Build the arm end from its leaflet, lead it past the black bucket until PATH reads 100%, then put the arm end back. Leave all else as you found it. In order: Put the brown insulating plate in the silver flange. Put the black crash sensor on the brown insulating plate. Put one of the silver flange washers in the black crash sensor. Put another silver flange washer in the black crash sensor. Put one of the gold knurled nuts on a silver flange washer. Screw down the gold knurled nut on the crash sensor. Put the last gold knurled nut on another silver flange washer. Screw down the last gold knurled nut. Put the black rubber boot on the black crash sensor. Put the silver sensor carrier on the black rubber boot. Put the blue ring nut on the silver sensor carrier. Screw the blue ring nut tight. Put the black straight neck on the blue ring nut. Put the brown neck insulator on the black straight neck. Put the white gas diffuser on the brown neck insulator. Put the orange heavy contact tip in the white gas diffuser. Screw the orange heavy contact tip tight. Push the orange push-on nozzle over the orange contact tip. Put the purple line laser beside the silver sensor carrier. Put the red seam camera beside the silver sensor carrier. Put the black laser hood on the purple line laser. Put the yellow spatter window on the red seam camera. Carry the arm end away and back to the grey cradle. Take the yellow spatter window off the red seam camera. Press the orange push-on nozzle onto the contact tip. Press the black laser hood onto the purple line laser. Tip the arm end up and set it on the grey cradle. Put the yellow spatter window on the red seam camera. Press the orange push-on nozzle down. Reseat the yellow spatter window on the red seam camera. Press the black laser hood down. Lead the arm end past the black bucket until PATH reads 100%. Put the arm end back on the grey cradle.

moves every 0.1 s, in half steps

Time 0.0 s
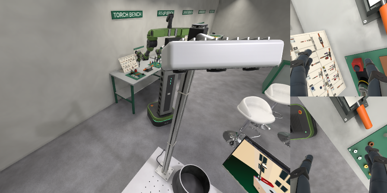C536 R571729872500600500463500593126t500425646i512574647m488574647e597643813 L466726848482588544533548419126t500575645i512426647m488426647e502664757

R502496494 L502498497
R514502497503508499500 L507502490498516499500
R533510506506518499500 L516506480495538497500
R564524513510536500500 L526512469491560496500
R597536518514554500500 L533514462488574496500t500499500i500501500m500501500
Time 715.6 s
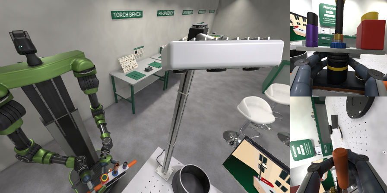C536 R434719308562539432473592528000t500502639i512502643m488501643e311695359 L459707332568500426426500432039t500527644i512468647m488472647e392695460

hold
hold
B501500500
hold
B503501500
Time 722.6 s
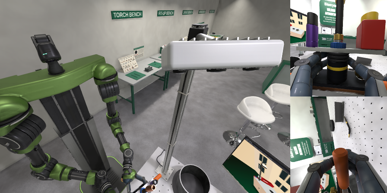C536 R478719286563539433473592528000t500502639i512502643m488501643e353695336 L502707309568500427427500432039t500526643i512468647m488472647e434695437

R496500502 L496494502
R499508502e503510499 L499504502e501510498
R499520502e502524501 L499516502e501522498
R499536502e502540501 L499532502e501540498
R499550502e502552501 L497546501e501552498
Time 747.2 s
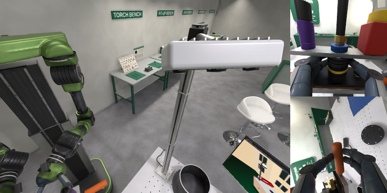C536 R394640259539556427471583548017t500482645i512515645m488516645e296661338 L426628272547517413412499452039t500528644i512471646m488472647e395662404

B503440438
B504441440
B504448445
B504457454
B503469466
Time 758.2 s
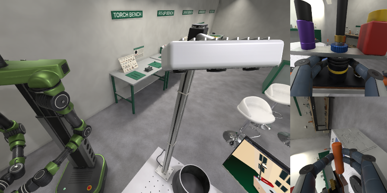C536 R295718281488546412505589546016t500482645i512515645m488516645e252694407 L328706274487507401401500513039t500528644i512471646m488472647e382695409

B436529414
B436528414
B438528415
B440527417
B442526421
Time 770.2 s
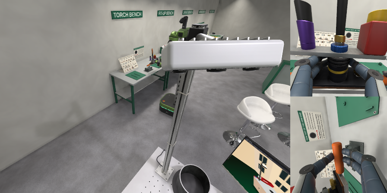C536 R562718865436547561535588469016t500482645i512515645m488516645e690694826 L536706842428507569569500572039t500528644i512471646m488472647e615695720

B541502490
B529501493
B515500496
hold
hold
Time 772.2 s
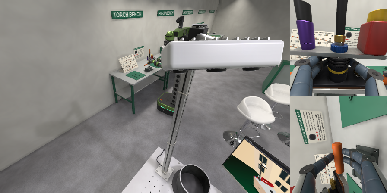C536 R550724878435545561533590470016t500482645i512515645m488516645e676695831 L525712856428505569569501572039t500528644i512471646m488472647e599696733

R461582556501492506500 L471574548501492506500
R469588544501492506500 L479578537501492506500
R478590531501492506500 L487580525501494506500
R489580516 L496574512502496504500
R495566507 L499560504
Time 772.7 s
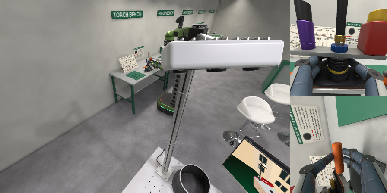C536 R544741887430541558531591473016t500482645i512515645m488516645e665697831 L520728863424502565565502576039t500528644i512471646m488472647e593697743

R499542502 L503536499
hold
hold
hold
hold
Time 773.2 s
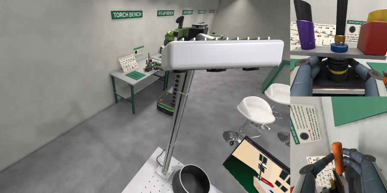C536 R544746887430541558531591473016t500482645i512515645m488516645e662697831 L520734863424501565565502576039t500528644i512471646m488472647e591697745

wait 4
L504494501
hold
hold
hold
R501504496 L503498499
R499510494 L502504497
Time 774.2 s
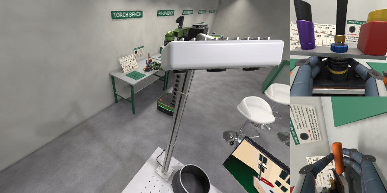C536 R544747887430541558531591473016t500482645i512515645m488516645e662697831 L520734863424501565565502576039t500527644i512471646m488472647e591697746

R499516494 L501512496
R499518494 L501514496
R501520496 L502516497
R501520496 L504516498
R502520497 L504516498
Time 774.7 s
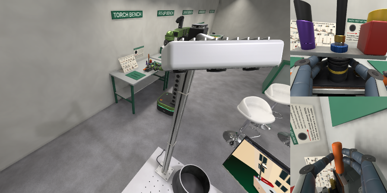C536 R543751887430541558531591473016t500482645i512515645m488515645e659697832 L519738863424501565565502576039t500527644i512471646m488472647e590697747

R502520497 L503514499
L504510498
R503512495498502499500i500478490m500475487
hold
hold
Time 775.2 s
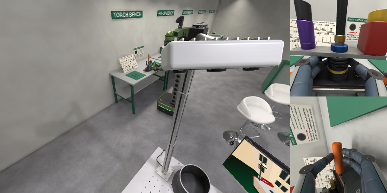C536 R543753887430541559531591472016t500482645i512515645m488515645e657697833 L519740863424501565565503576039t500527644i512471646m488472647e589697748

L504496498501502498500
hold
hold
hold
Rt500523490i500483493m500481491 L504500498500500500500t500476491i500520494m500520494
Rt500508497i500494498m500493497 Lt500491498i500507499m500507499
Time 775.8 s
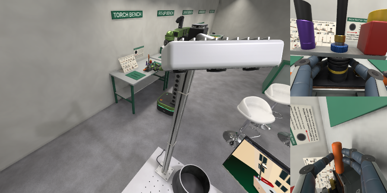C536 R543753887430541559531591472016t500482645i512515645m488515645e657697833 L519740863424501565565503576039t500527644i512471646m488472647e589697748

Rt500499500i500501500m500501500 Lt500501500i500499500m500499500
Rt500498500i500502500m500502500 Lt500502500i500498500m500498500
Rt500497500i500503500m500503500 Lt500503500i500498500m500497500
Rt500496500i500504500m500504500 Lt500504500i500497500m500497500
Rt500489500i500511501m500511501 Lt500506501i500495500m500495500
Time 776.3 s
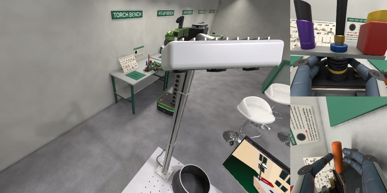C536 R543753887430542558531591472024t500478645i512518646m488519645e657697833 L520740863424500565565502576046t500531644i512468647m488468647e589697749

Rt500491500i500511501 Li500495500
Rt500494500m500508501 Li500495500m500497500
R502498501502500501500 Li500495500m500499500
Ri500502500m500503500 Lt500501500
hold
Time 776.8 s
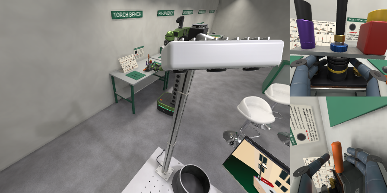C536 R544753887430541559531591472042t500469645i512529647m488529646e657697833 L520740863424501565565502576055t500536645i512462647m488464647e589697749

R501498498i500501500m500501500
Li500499500
R502496497 L505498496i500500501
R514488487 L517498485i500501500
R528480478 L531496473
R544470465 L548494458
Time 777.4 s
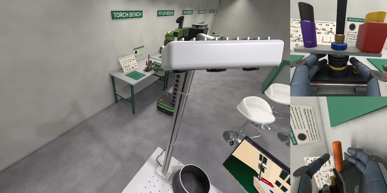C536 R545752885430541559531591473043t500469645i512530647m488530646e659697832 L522740861424501565565502576056t500536645i512462647m488464647e590697747

R553460462497498498500t500497500i500503500m500503500 L560494449i500501500
R559444478486488485500 L565494445i500502500
R560430501473476472500i500503500 L564494447t500499500i500501500m500501500
R559418524464468460500 L548484441492492502500i500501500
R561414538460464453500 L528468432477478501500t500493499i500505499m500506499
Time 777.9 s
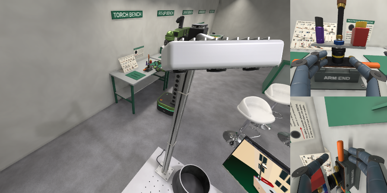C536 R556741884432558544546581465049t500466645i512533647m488533646e677695826 L533739851423502564564504577054t500536645i512464647m488465647e597697734

R557420544458464452500 L510454422464468502500t500498500i500504500m500502500
R542450544456470465500 L499444417458460500500t500493499i500506499m500506499
R521480544452476481500 L493442415458458500500t500502500i500501500m500499500
R504506544450482495500 L491442418460458499500
R487526547442480503500 L491448425460464511500
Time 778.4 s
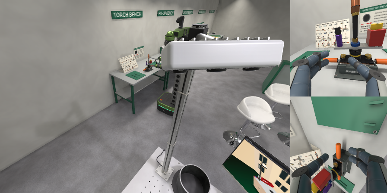C536 R561735891438578512566559454049t500466645i512533647m488533646e673695819 L533729835410516541544526586048t500533645i512468646m488468646e601694719

R476544549432474511500 L492456434459474528500t500502501
R477540540439474514500 L494470452466486532500
R483524527 L496482471
R494508513481490506500
hold
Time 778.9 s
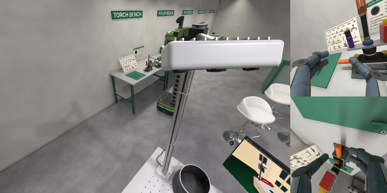C536 R558741897434572480569548446049t500466645i512533647m488533646e659697830 L531725828405509531532546583050t500535646i512468646m488467646e600692714

hold
hold
hold
hold
hold
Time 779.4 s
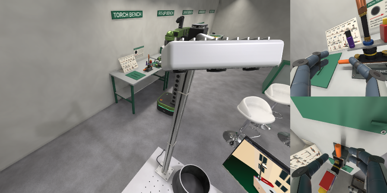C536 R558741897434572480569548446049t500466645i512533647m488533646e659697831 L531725828405509531531546583050t500535646i512468646m488467646e600692714

R499500497 L500500500
hold
hold
L501500498
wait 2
R491518513474488509500 L497492483483500525500
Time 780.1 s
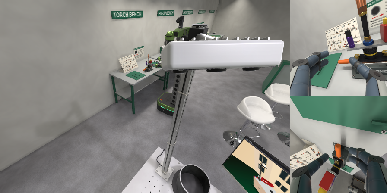C536 R558741897434572480569548446049t500466645i512533647m488533646e659697831 L531725828405508531531546583050t500535646i512468646m488467646e600692715

R481536524451478517500 L494486469467500550500
R474546533439474521500 L489480456453498572500
R474542533442478521500 L484478453446496582500
R480532525455484515500 L481478450444494585500
R486520517469490510500 L477478450445490586500
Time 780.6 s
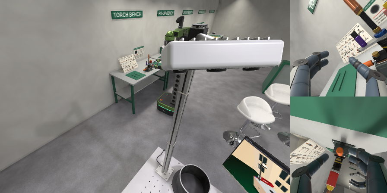C536 R553749901431552449572537441049t500466645i512533647m488533646e647695849 L528721820409474532501577564050t500535646i512468646m488467646e601692713

R493512507482494505500 L474478450446486584500
R497506505489496502500 L470480452446482584500
L465482456446480582500
L459484457444476581500
L452484457437472583500
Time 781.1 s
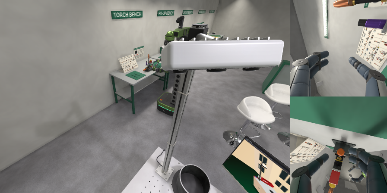C536 R552750902432547444573534440049t500466645i512533647m488533646e643693856 L522716811428441538450581531050t500535646i512468646m488467646e605693717

L444484454432468587500
L443488456432468584500
L444488458434472578500
L447490464437474570500
L447490464437476566500
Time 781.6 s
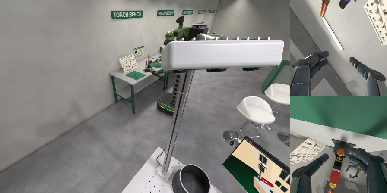C536 R552750902432547444573534440049t500466645i512533647m488533646e643693856 L511714804455430555413547488050t500535646i512468646m488467646e608695730

L448490466435478562500
L445492467433480561500
L440498471425486562500
L435508474418490565500
L438518484413498562500
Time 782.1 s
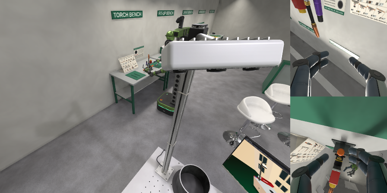C536 R552750902432547444573534440049t500466645i512533647m488533646e643693856 L501713799475448581405496468050t500535646i512468646m488467646e603697740

L445528496415506556500
L458536508417514550500
L469540517419522546500
L477540523416528547500
L481540528416532547500
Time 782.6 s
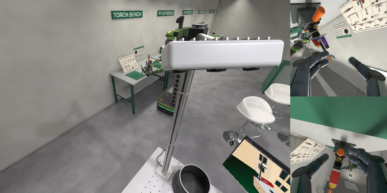C536 R552750902432547444573534440049t500466645i512533647m488533646e643693856 L494721803496493600412452493050t500534646i512468646m488467646e591697743

R501498498 L484540530414536547500
L486540531414540547500
L487540532420540542500
L486546534430538531500
L482568551451534507500
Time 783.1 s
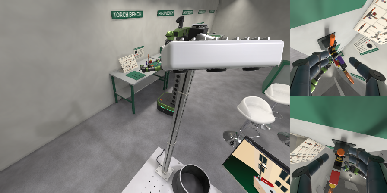C536 R552750902432547444573534440049t500466645i512533647m488533646e643693856 L491730809515544588432439542050t500534646i512468646m488467646e580696744

L476590563468530483500
L475598571482524463500
L476592566488518455500
L485570550491512460500
L490548535493508471500
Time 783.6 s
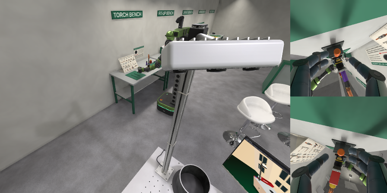C536 R552750902432547444573534440049t500466645i512533647m488533646e644693856 L487747821537548579429460558050t500534646i512468646m488467646e557690750

L496528519495504482500
L499514512497502491500
hold
hold
hold
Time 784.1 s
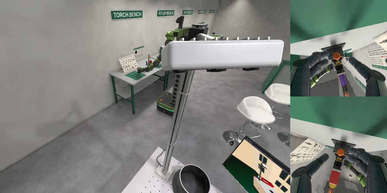C536 R552750902432547444573534440049t500466645i512533647m488533646e644693856 L487750823541547578427466559050t500534646i512468646m488467646e550686753

hold
L501498498
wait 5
L504496498
hold
hold
hold
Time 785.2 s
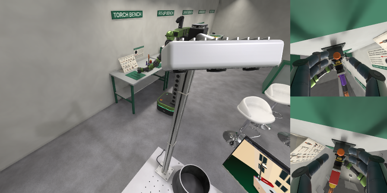C536 R552750902432547444573534440049t500466645i512533647m488533646e644693856 L487750823541547578427466559050t500534646i512468646m488467646e550687752

hold
R491508482 L514508515
R476516464 L526514533
R463520448 L542518548
R456516440 L548514557
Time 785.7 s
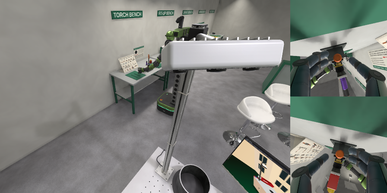C536 R548752897432547444573534441049t500466645i512533647m488533646e643694854 L491752827542547578427466559050t500534646i512468646m488467646e552687754

R458510444 L547510555
R465504452 L541506546
R477502467 L528502529500500500500
hold
hold
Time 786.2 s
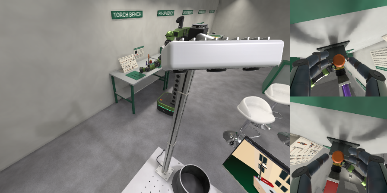C536 R543753890432547444573534441049t500466645i512533647m488533646e643694851 L497753834541547578427466560050t500534646i512468646m488467646e557689756

hold
hold
Rt500505500i500495500m500495500 Lt500495499i500504500m500505500
hold
Ri500495500 Lt500495500i500504500
Rt500505500i500495500m500495500 Lt500496500i500504500m500505500
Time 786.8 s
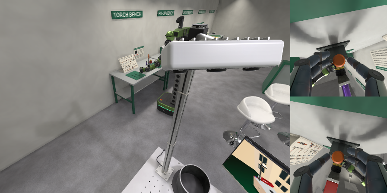C536 R543753890432547444573534440041t500471645i512529647m488529646e643694851 L497753835542547578427466559042t500530645i512471646m488471646e557689756

Rt500505500i500495500m500496500 Lt500496500i500504500m500505500
Ri500495500m500496500 Lt500495500i500504500
Rt500504500i500495500m500496500 Lt500496500i500504500m500505500
Rt500504500i500495500m500496500 Lt500496500i500504500m500504500
Rt500504500i500495500m500496500 Lt500496500i500504500m500504500
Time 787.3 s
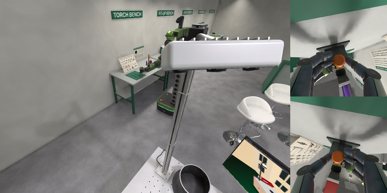C536 R543753890432547444573534440028t500477645i512522647m488523646e643694851 L497753835542547578427466559030t500524645i512476646m488478646e557689756

Rt500504500i500495500m500496500 Lt500496500i500504500m500504500
Rt500504500i500495500m500496500 Lt500496500i500504500m500504500
Rt500504500i500495500m500496500 Lt500496500i500504500m500504500
Rt500499500i500495500m500496500 Lt500496500i500504500m500504500
R501498498i500495500m500496500 Lt500501500i500504500m500501500
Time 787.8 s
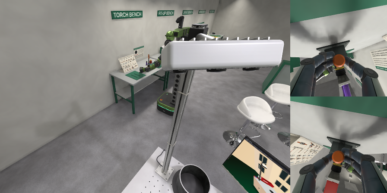C536 R543753890432547444573534440019t500481646i512515647m488518646e642694851 L497753835542547578427466559020t500519645i512482646m488482647e557689756

Ri500498500m500501500 Lt500501500i500504500m500499500
Rt500514495i500492496m500493497 Li500504501
Rt500526489i500483492m500483493 Li500504501
Rt500529486i500479490m500479491 Li500505500
Rt500527486i500478489m500478491 Lt500495498i500504498m500504499
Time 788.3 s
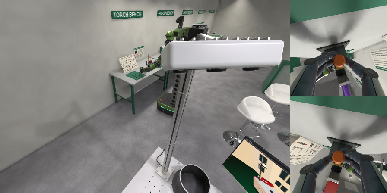C536 R542753890432547444573534441014t500483644i512513646m488516646e642694851 L497753835542547578427466560017t500519645i512487647m488482646e557689756

Rt500522490i500482492m500482493 Lt500487495i500510495m500511496
Rt500520490m500483493 Lt500485494i500511495m500513496
Rt500524488i500480490m500481492 Lt500483493i500513494m500514495
Rt500527486i500478489m500479491 Lt500480491i500515493m500515494
Rt500524488i500480490m500481492 Lt500479490i500517492m500517493
Rt500526486i500478489m500479491
Rt500529484i500476488m500476489 Lt500477489i500519491m500520492
Lt500474487i500521490m500522491
Lt500471484i500523488m500524489
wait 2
R503480499 L501478498t500472485
R504460498 L502460497
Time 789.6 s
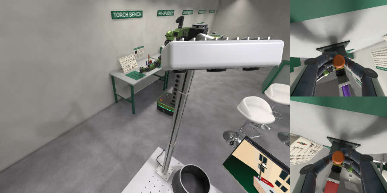C536 R542753890432547444573534441013t500483644i512513646m488515645e642694851 L497753835542547578427466560013t500516644i512489646m488484646e557689756

R507438497 L503436495
R509420497 L509420494
R517416493 L521418488500498500500
R527416492502498501500 L530418482500496500500
R535422488500496500500 L542424475500494500500
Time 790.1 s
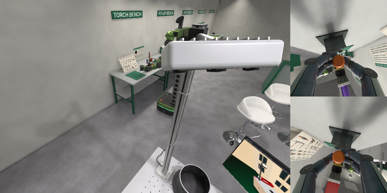C536 R544742889432547444573534441013t500484644i512513646m488516645e647696845 L499741834542547578427466560013t500516644i512489646m488483646e566693752

R544428486500494500500 L551430472
R549434483 L558434469500494500500
R553438480499496502500 L559438468502494501500
R550444481499496502500 L556442468502494501500
R543450484 L548450473501494498500m500525488
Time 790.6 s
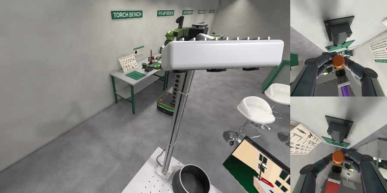C536 R552730886434547441575534443013t500484644i512513646m488516646e653697839 L509730829539547579425465557013t500516644i512489646m488483646e582697747

R530464489 L534464480501496498500
R518476495500498500500
R508488498
hold
Ri500475487
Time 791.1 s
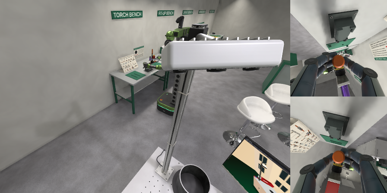C536 R555726884435547440576534445013t500484644i512513646m488516646e654697837 L513726827538547580424466556013t500516644i512489646m488483646e587697745

hold
hold
B499502503
B496509511
B491519523
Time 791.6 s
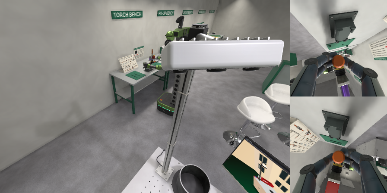C536 R554726883436547439577533445013t500484644i512513646m488516645e653697836 L512726825537547580424466555013t500516644i512489646m488483646e587697743

B486530536
B480539547
B476547557
B472553566
B470558572
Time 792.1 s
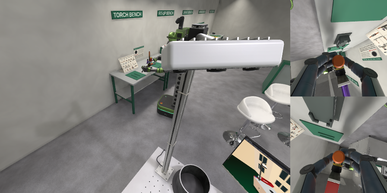C536 R534726842448547429585533460013t500484644i512513646m488516645e640697814 L503726778523547585415466541013t500516644i512489646m488483646e591697712

B467561576
B467562578
B467562578
B468560575
B470556570
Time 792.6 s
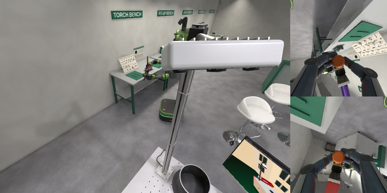C536 R518726776469547418593533484013t500484644i512513646m488516646e627697777 L505726705499547588408466517013t500516644i512489646m488483646e608697665

B473551563
B477544555
B482536544
B488526532
B493516519
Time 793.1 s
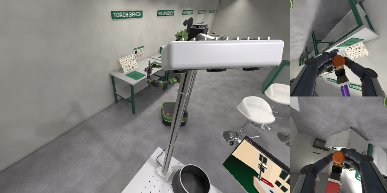C536 R518726729484548413594534501013t500484644i512513646m488516646e624697751 L517726658483546587406466500013t500516644i512488646m488483646e625697637

Lt500473486m500526487 B497507509
B502505507
B506511512
B509520521
B511529529
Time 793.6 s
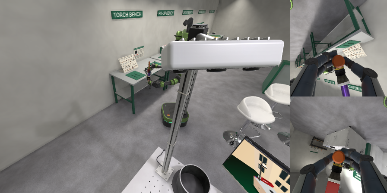C536 R514726720488547412594534505013t500484644i512513646m488516645e621697744 L518725649479547585406466496013t500516644i512489646m488483646e627697631

B514537537
B517545545
B519551551
B520556557
B522560562
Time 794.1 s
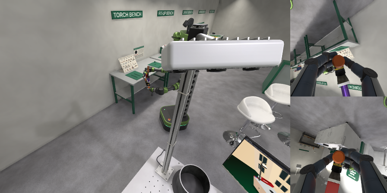C536 R505726672502547412592534520013t500484644i512513646m488516646e606697715 L520726603465547581408466480013t500516644i512489646m488483646e630697604

B523564566
B524567569
Rt500528485i500474486 B525570571
B525571573
B525571572
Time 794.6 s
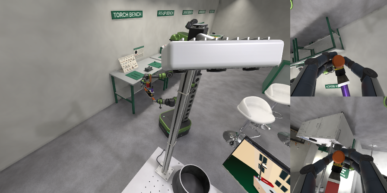C536 R505726602524547415584533542013t500484644i512513646m488516645e592697668 L536726538446547570416466458013t500516644i512489646m488483646e643697566

B524570571
B524568569
B523565567
B522560563
B521556557
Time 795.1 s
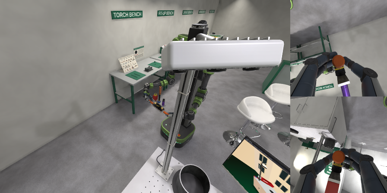C536 R522726534544547423571533561013t500484644i512513646m488516646e591697620 L568726480431547555428466439013t500516644i512489646m488483646e665697534

B519550551
B517544545
B514536538
B511529530
B508521522
